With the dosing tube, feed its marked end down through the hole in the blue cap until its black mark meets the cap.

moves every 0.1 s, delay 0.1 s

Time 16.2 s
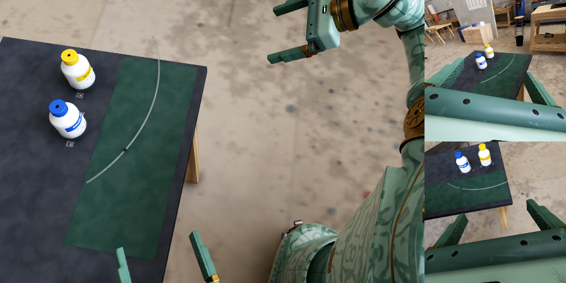C567 R533648372421559514515497599110e622663394 L481641268464516592587541527110e509674159

hold
R500502501e507495500 L500503500
R497510502500500499500e508498501 L499509500e498511501
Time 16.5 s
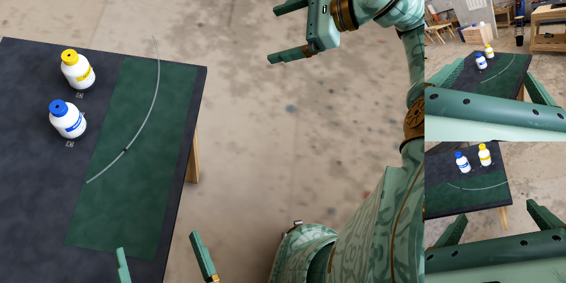C567 R533649372421559514515497599110e623663394 L480642269464516592587541527110e509674159

R494522502499500498500e500510502 L499517500e496519502
R491532503499500497500e495522502 L498524501500500499500e495525502
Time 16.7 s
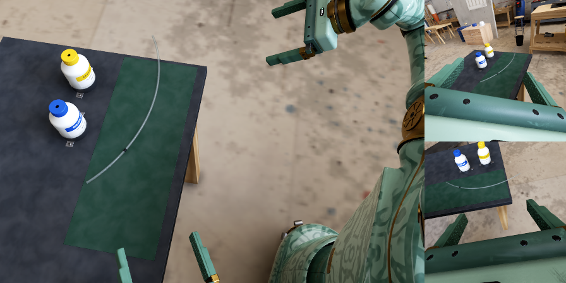C567 R532654373422560514515497599110e624665395 L480645268464516592587541527110e509678159

R490538504499500496500e493528501 L498528501e497527501
R492533503499500497500e493525502 L501523500e497524500
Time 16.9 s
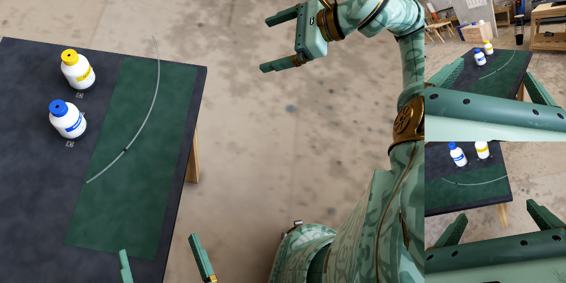C567 R529662374423563513515497599110e622671395 L480652269464517592588540527110e508685160

R494529502499500498500e494522502 L501519500e495522501
R493529502499500497500e494521502 L497522501499500499500e494523502
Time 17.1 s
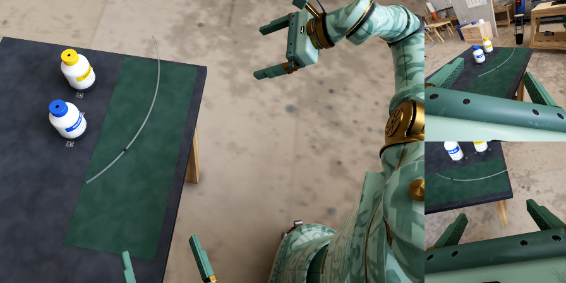C567 R528669374424564513515498599110e621676395 L480657269464516592587540527110e507689160

R493528502499500497500e494519503 L494525502499500498500e494523503
R494527502499500497500e494519503 L493526502499500498500e494523502
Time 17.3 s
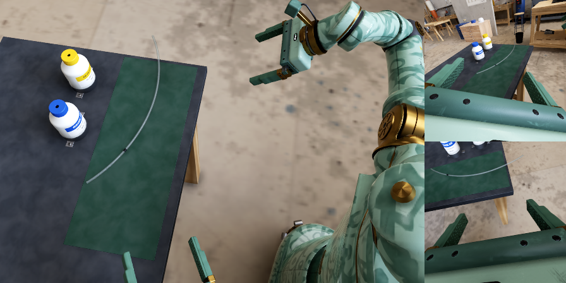C567 R526675375426566512515498599110e619680396 L478662269464518592588539527110e506695160

R494527502499500497500e494520503 L493527502499500498500e494523502
R495521502499500498500e494517503 L494522502500500498500e492520502
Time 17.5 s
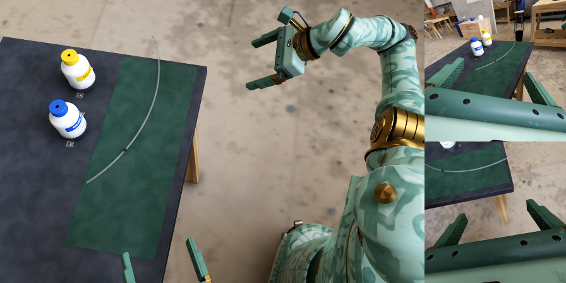C567 R525682375428568512515499599110e618685397 L477669270465519592589538526110e504700161

R497511501e496510503 L497512502e492512502
L500503500e497504502
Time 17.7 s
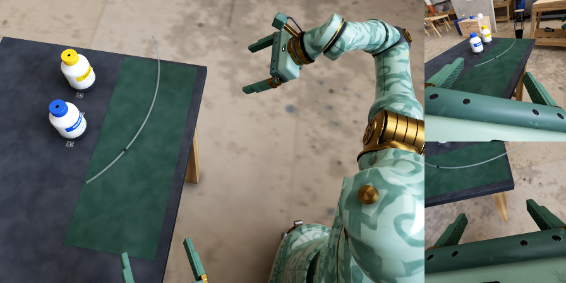C567 R524685376428569511515499599110e617687397 L475672270465519592589537526110e502703161

hold
hold
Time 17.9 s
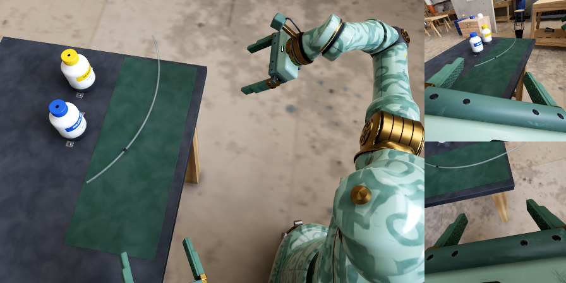C567 R524684376428568512515499599110e617687398 L476671270465519592589537526110e502703161

hold
hold
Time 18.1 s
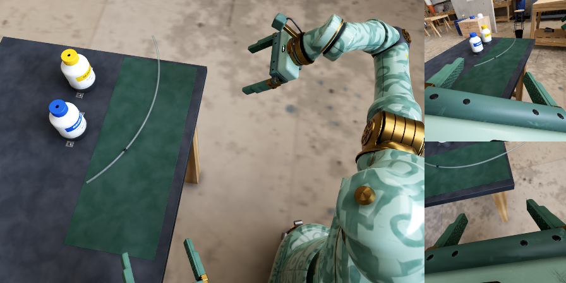C567 R524685376428569511515499599110e617687397 L476672270465519592589537526110e503703161

Re496506500 L501500500
R501499500e488513499
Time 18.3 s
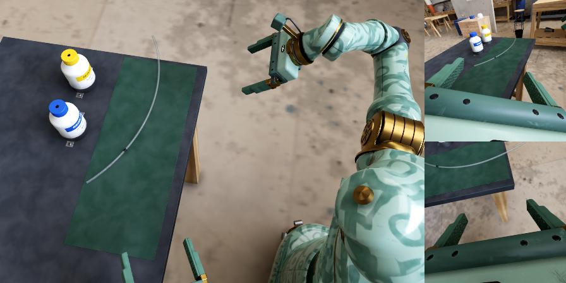C567 R524684376428569511515499599110e616688397 L476672270465519592589537526110e503703161

R501500500e485519499
Re483520498
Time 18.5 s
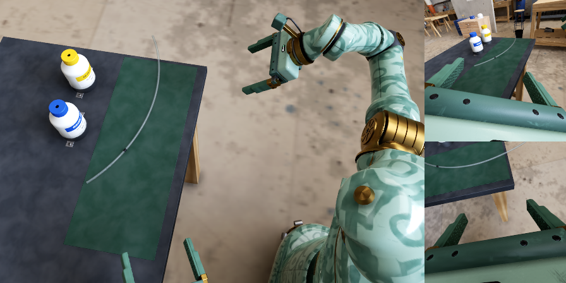C567 R524684376428569511515499599110e613692397 L476672270465519592589537526110e503703161

Re481520497
Re483516497
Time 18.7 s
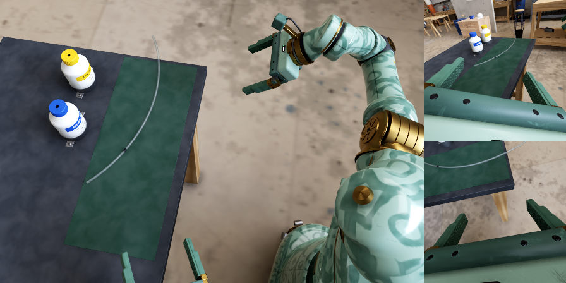C567 R524684376428568511515499599110e608696396 L476672270465519592589537526110e503703161

hold
hold
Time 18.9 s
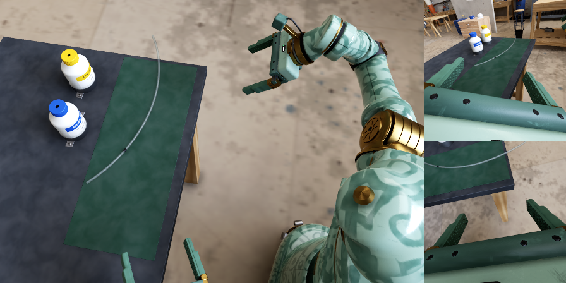C567 R524684376428568511515499599110e606698396 L476672270465519592589537526110e503703161

hold
R493499505498504499460
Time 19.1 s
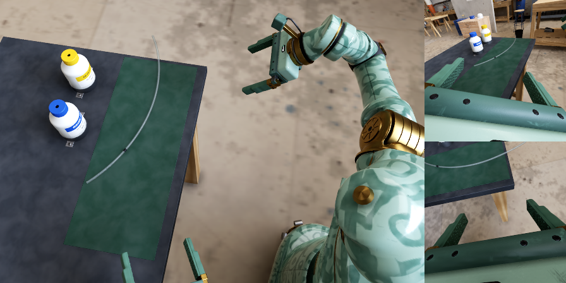C567 R524684376428569511515499599110e606698396 L476672270465519592589537526110e503703161

R485499511495507498460e493484506
R479499515494510497460e489479508
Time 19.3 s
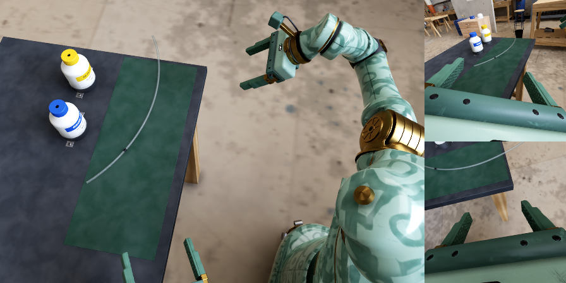C567 R521684378430570513520502598070e605695398 L476672270465519592589537527110e503703161

R475499516493513497462e483477508
R471499516492515497500e473482506
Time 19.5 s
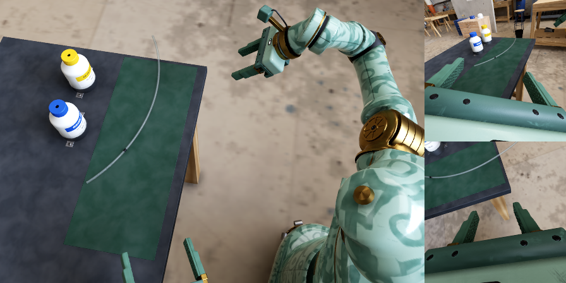C567 R515685381434573515530507595034e601689399 L476672270465519592589537527110e503703161

R469499514491515497500e463491503
R468499511491515497500
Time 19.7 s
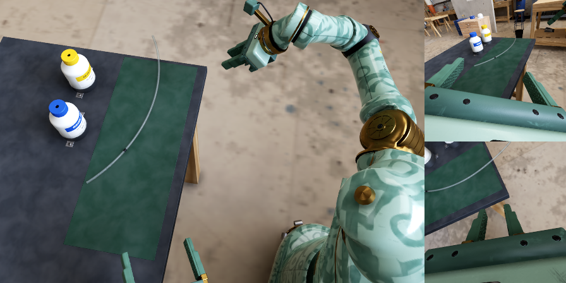C567 R508685385438576518541512591032e593687400 L476672270465519592589537527110e503703161

R467499507492515497500
R468498502492515497500
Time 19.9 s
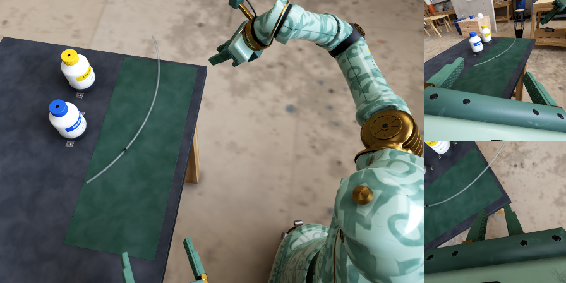C567 R501685387442579519551516584032e584686400 L476672270465519592589537527110e502703161

R468499499492516497500
R468500497492516497500
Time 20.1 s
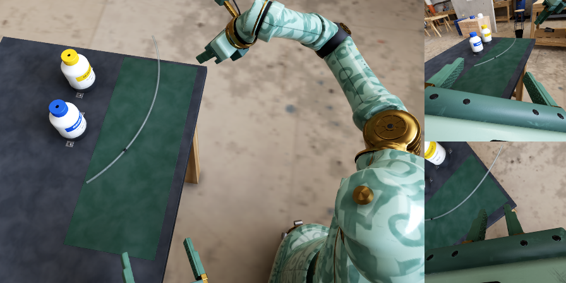C567 R494685387447582521561520577032e575684398 L476672270465519592589537527110e502703161

R469501494492515496500
R470501490492515496500
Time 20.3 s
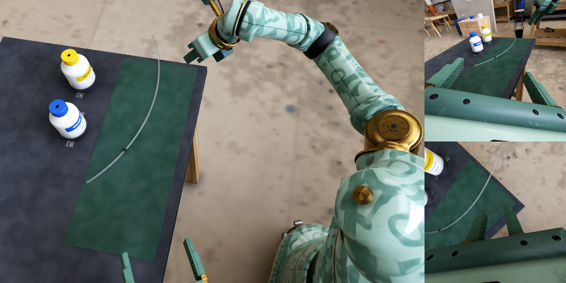C567 R487685385453585521570522568032e567681396 L476672270465519592589537527110e502703161

R470501487492515497500
R471501484491515497500
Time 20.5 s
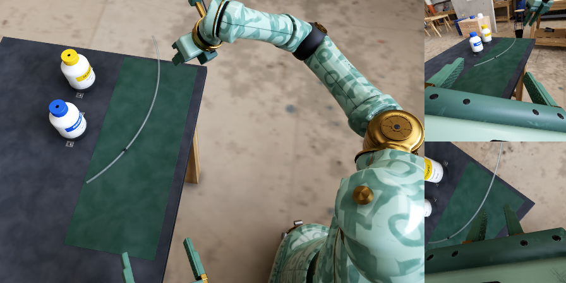C567 R480686383458588521578524558032e559678392 L476672270465519592589537527110e502703161

R473502482491516497500
R474502480492516497500
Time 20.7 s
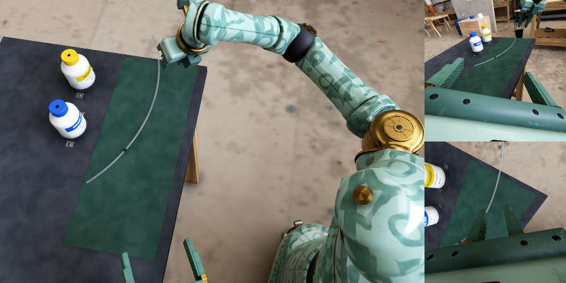C567 R474686379463591519585525546032e552675389 L476672270465519592589537527110e502703161

R476503478492515497500
R477504476491515497500
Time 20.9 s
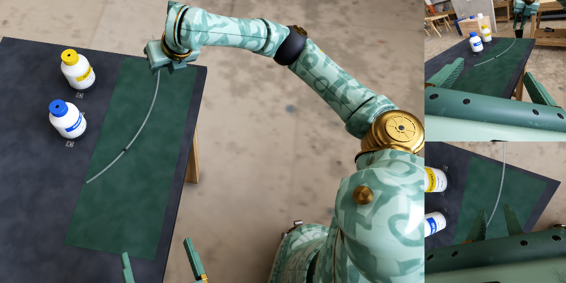C567 R468687374468593518591525534032e546672384 L476672270465519592589537527110e502703161

R479504475491515497500
R480504474491515497500
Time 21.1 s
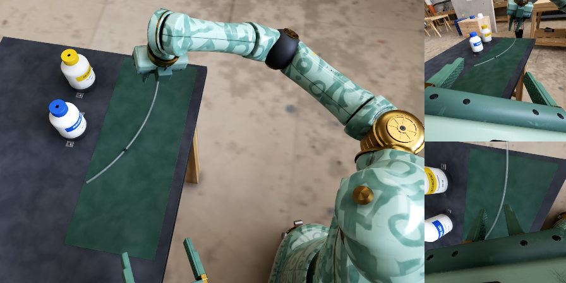C567 R464688369473595515595524522032e540670379 L476672270465519592589537527110e502703161

R482505473492515497500
R484506473492515497500
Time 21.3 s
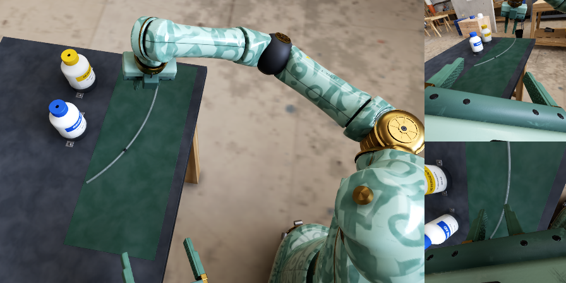C567 R459690363477597512597522509032e535667374 L476672270465519592589537527110e502703161

R486507472491515497500
R487508473491515497500
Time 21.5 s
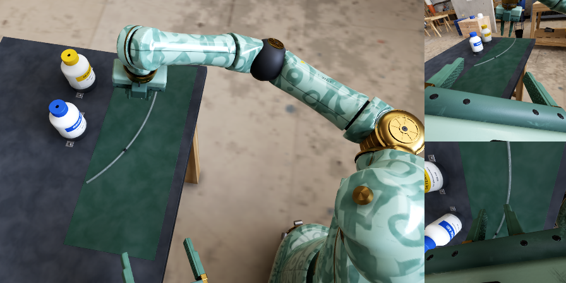C567 R456691357481598507598519496032e531666368 L476672270465519592589537527110e502703161

R489508474492515496500
R491509474491515496500
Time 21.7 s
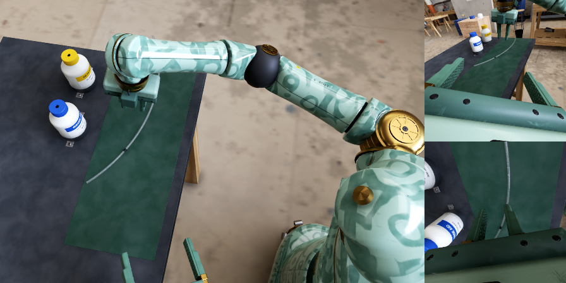C567 R453693352485599503597515483032e528665363 L476672270465519592589537527110e502703161

R493510475491515497500
R495511478492515497500
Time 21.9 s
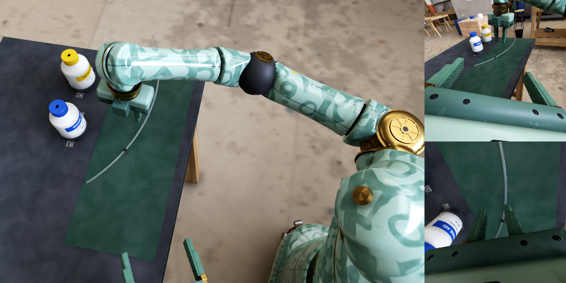C567 R452696346488599498595511471032e526665359 L476672270465519592589537526110e502703161

R496511479492514497500
R497511482492512497500
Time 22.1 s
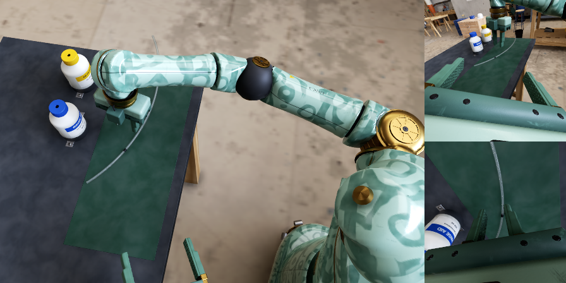C567 R451698341490599493591506460032e525665356 L476672270465519592589537526110e502703161

R499511486493511497500
R500510491495508498500
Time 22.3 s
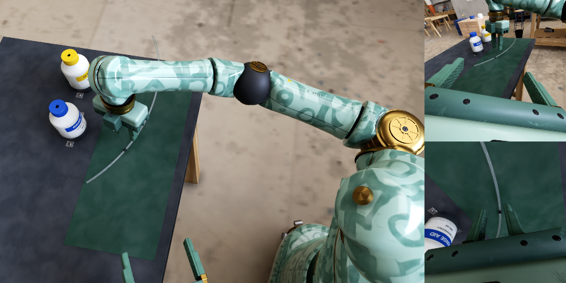C567 R450701338492599488588501452032e524666354 L476672270465519592589537526110e502703161

R500510495497504500500
R501506498499502500500
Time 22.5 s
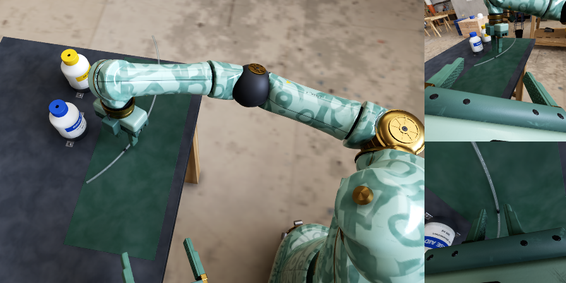C567 R450703337492599486586500449032e524668355 L476672270465519592589537526110e502703161

hold
hold
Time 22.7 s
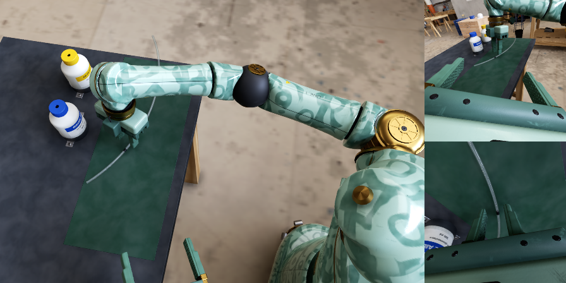C567 R450704337492599486585499448032e524668355 L476672270465519592589537526110e502703161

R500499499
hold
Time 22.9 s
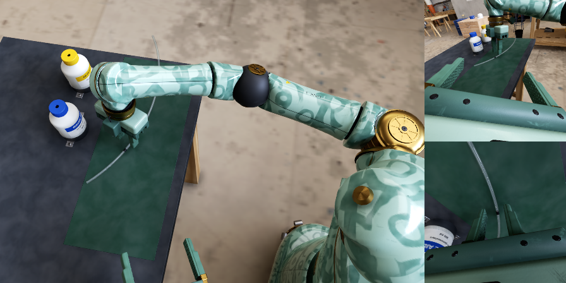C567 R450704337492599486586500448032e524668355 L476672270465519592589537526110e502703161

R501500500
R502502500
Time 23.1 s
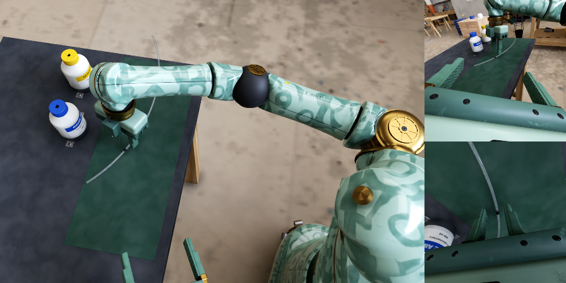C567 R450704337492599486586500448032e524668355 L476672270465519592589537526110e502703161

R502504500
R501504500
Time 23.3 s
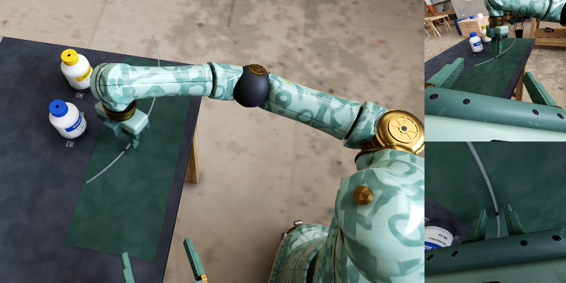C567 R451705337492599486586500448032e524669355 L476672270465519592589537526110e502703161

R501504500
R502504499
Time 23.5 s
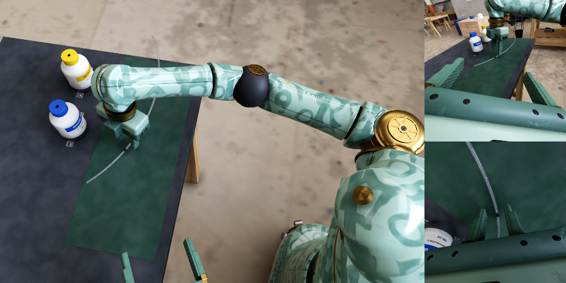C567 R451706337492599486586500448032e524670356 L476672270465519592589537526110e502703161

R502505499
R501505500
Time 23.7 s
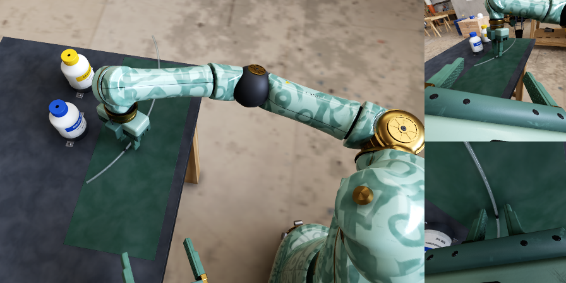C567 R451707336492599486586500448032e524671356 L476672270465519592589537526110e502703161

R501504500
R501503500500500501500
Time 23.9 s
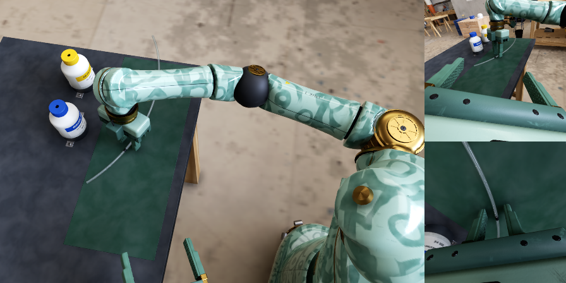C567 R451708336492599486586500448032e525671356 L476672270465519592589537526110e502703161

R500504500
R500504500
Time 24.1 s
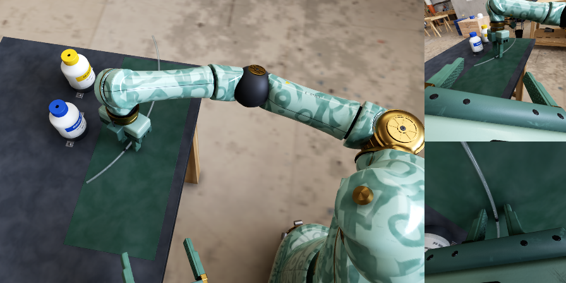C567 R451709336491599486586500448032e525672357 L476672270465519592589537526110e502703161

R501499500
hold
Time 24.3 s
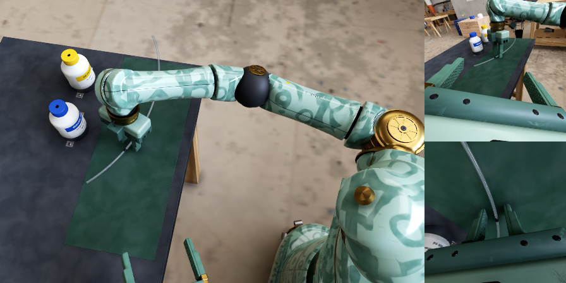C567 R451709336492599486586500448032e525672357 L476672270465519592589537526110e503703161

hold
hold
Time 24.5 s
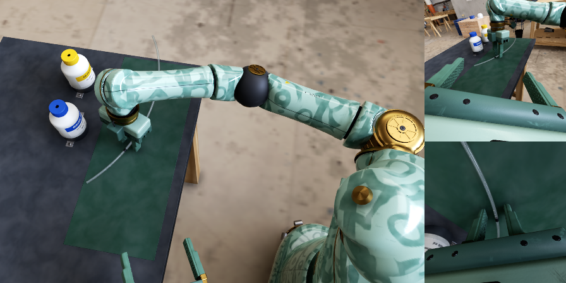C567 R451709336491599486586500448032e525672357 L476672270465519592589537526110e502703161

R500500500
hold
R500499500500500500468
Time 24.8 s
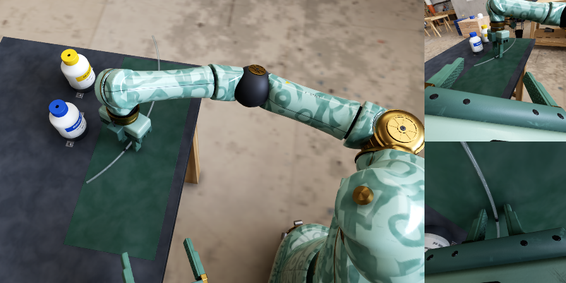C567 R451709336491599486586500448032e525672357 L476672270465519592589537526110e502703161

hold
hold
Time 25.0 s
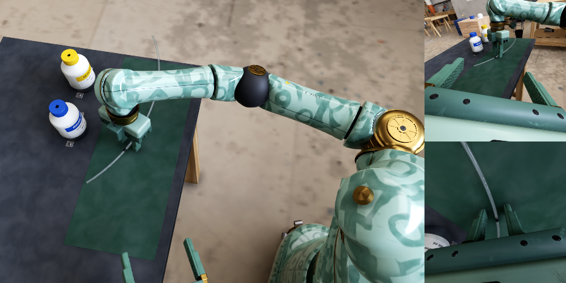C567 R451709336492599486586500448006e525672357 L476672270465519592589537526110e502703161

hold
hold
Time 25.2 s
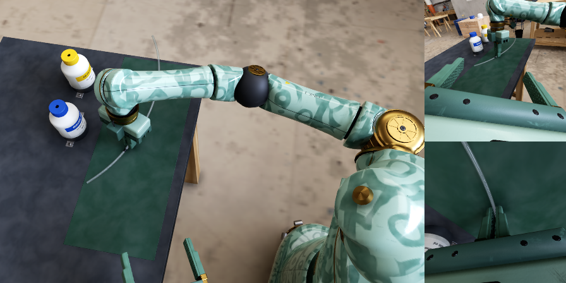C567 R451709336491599486586500448004e525672357 L476672270465519592589537526110e502703161

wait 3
R501499500
hold
hold
R501487501501498500500 L497498502
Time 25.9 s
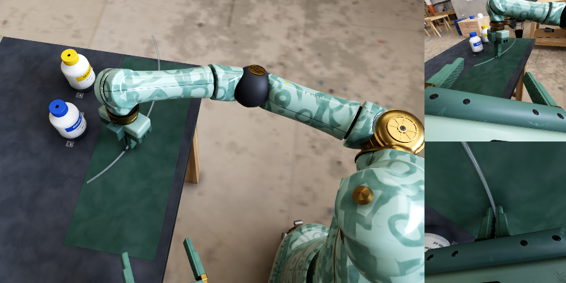C567 R451709336491599486586500448004e525672357 L476672270465519592589537526110e502703161

R501474503503496501500 L494496504500500499500
R500467506505493502500 L492495505500499498500
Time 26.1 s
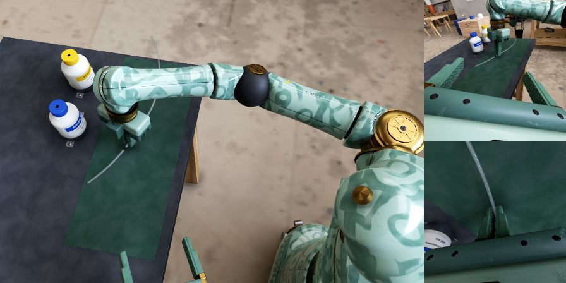C567 R451703337491599488587502451004e525669356 L474671271465520592589536526110e501703163

R500464509506491502500 L491494505
R499461512508488502500 L489494506500499498500
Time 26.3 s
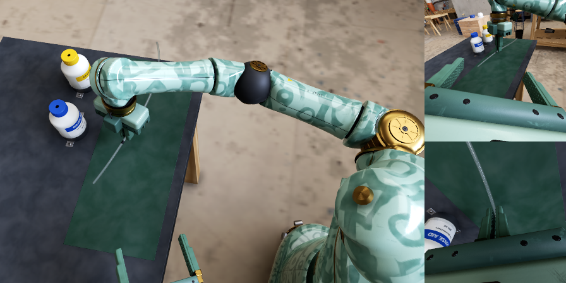C567 R451696339490599492590505457004e524664355 L472670272464520591590535527110e499703165

R499460514509486503500 L489494507500499498500
R501460514510486505500 L487494508500499498500
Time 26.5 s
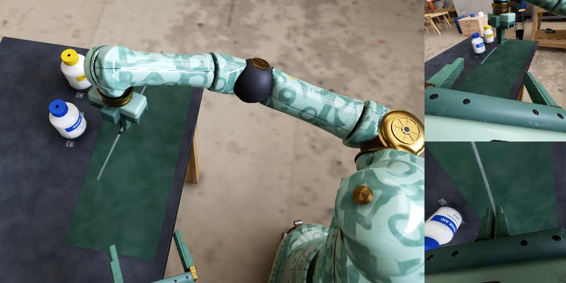C567 R450687342489599497594510468004e524658352 L469669274464521591590534528110e497702167

R502461514511486505500 L486494508500499498500
R501463514511486505500 L485494509500498498500
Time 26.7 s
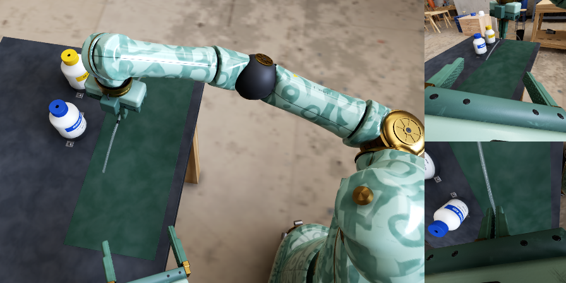C567 R451678346485599504597516479004e525653352 L466668276464521591590532528110e494701170

R499466512510486505500 L484494509500498497500
R497471512510486506500 L483493510
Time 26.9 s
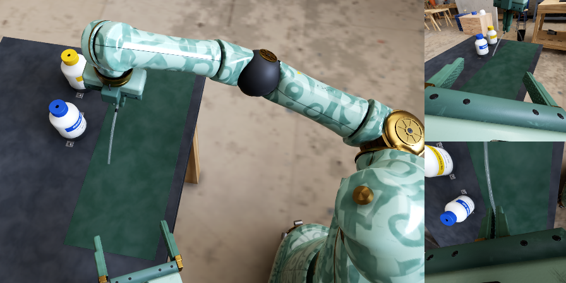C567 R450671348480598510597521491004e525650351 L462666278463522590591530530110e492701174

R494475512510486507500 L483494510500499498500
R490481511510486507500 L483495510500498497500
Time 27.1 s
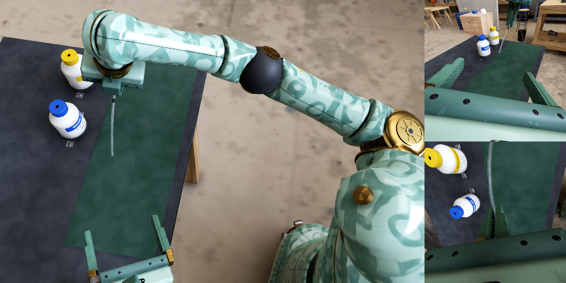C567 R449665351474595514596526504004e526648352 L458665280463523590591529530110e490700177

R487487509510486507500 L483495510500498497500
R484490508510486507500 L483496510501498497500
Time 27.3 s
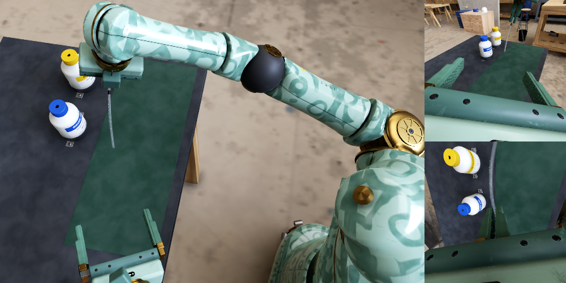C567 R446662353467593518594530517004e526647351 L454664283463524590591526531110e487699180

R483491507510486507500 L483496510501498498500
R483491505509486508500 L483496510500499498500
